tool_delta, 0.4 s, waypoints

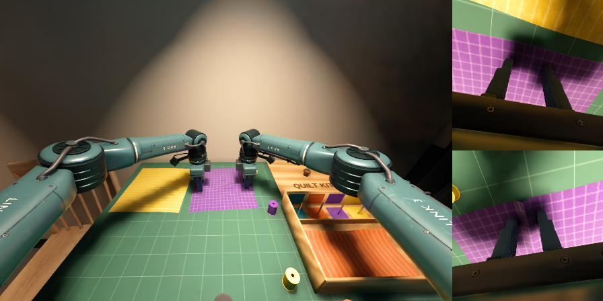R 84 446 476, 0 100 0, 3 0 -100, 28. L -106 444 465, 0 100 0, -5 0 100, 42. Base. Head -1 31. Camera 1260, 0 51 86, 100 0 0

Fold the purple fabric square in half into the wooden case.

R500502506498500500499 L500501508500500500500 B500500500
